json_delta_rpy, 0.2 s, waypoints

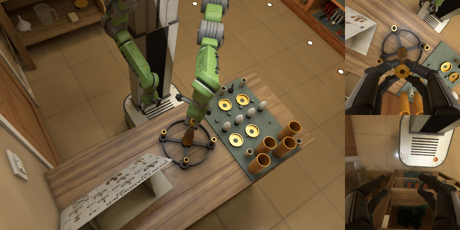R 172 -186 701, 0 0 -100, -8 100 0, 70, tips 18 -43 147, 18 43 147, -18 43 147, -18 -43 147. L 507 -178 1084, -1 0 -100, -53 85 1, 7, tips 19 10 147, 18 -13 146, -18 -12 147, -18 12 146. Base. Camera 833 -576 2029, -36 31 -88, 53 84 8

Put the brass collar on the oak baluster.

{"right": {"position": {"x": -0.2, "y": 0.1, "z": 0.1}, "rotation": {"roll": -0.1, "pitch": 0.0, "yaw": 0.0}, "grip": 0.56, "thumb": {"thumb_x": 0.0, "thumb_y": 0.2, "thumb_z": 0.0}, "index": {"index_x": 0.0, "index_y": 0.4, "index_z": 0.0}, "middle": {"middle_x": 0.0, "middle_y": 0.4, "middle_z": 0.0}, "ring": {"ring_x": 0.0, "ring_y": -0.4, "ring_z": 0.0}}, "left": {"position": {"x": 0.1, "y": 0.8, "z": -0.9}, "grip": 0.00, "thumb": {"thumb_x": -0.1, "thumb_y": -8.3, "thumb_z": -3.7}, "index": {"index_x": 0.0, "index_y": 9.2, "index_z": -4.0}, "middle": {"middle_x": 0.0, "middle_y": 10.5, "middle_z": -3.9}, "ring": {"ring_x": 0.0, "ring_y": -8.6, "ring_z": -3.8}}, "base": {"forward": 0.1, "left": 0.0, "turn_left": 0.0}}
